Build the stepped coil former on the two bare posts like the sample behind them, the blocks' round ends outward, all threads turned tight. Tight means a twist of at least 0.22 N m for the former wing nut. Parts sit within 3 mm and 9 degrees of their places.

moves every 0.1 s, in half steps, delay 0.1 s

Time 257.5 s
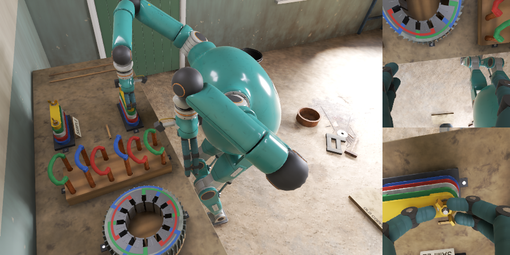C544 R442681472500600500533500406032t500473630i512519630m488524631e442602545 L503645378500600500476500597126t500575645i512426647m488426647e561620344

R497438509t500480515i500524515m500518514
R486438533t500488514i500510513e524478539
R473448560t500494508i500502507m500505507
R463452581i500501503m500503503
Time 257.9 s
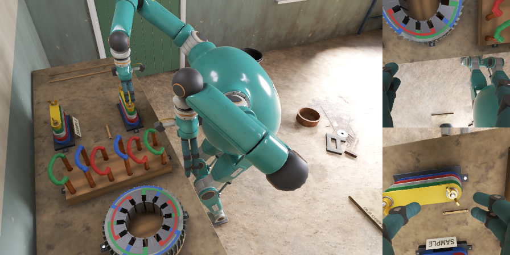C544 R439668479500600500533500406072t500455645i512543645m488543645e446598553 L503645377500600500476500597126t500575645i512426647m488426647e561620344

R458452591i500502502
R460456587
R465462577t500499500
R476474553
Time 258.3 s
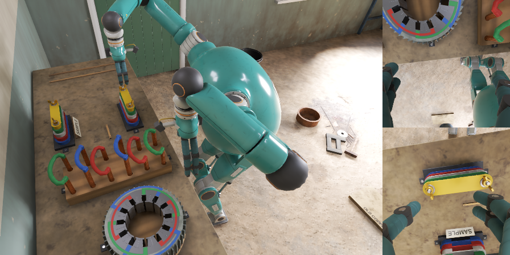C544 R431659497500600500533499406074t500455646i512545647m488545646e452601569 L503645378500600500476500597126t500575645i512426647m488426647e561620344

R485484532t500499500
R493492514
hold
hold
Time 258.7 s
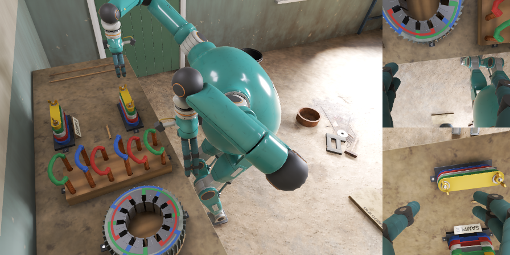C544 R429656502500600500533500406075t500454646i512545647m488545646e454602572 L503645378500600500476500597126t500575645i512426647m488426647e561620344

hold
hold
hold
hold
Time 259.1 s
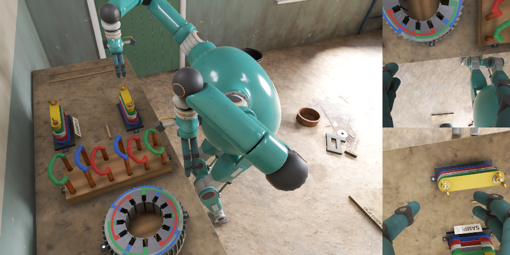C544 R429656502500600500533500406075t500454646i512545647m488545646e454601572 L503645378500600500476500597126t500575645i512426647m488426647e561620344

hold
hold
hold
hold
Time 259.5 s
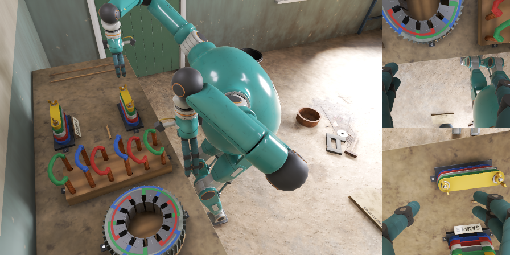C544 R429656502500600500533500406075t500454646i512545647m488545646e454601572 L503645378500600500476500597126t500575645i512426647m488426647e561620344

done
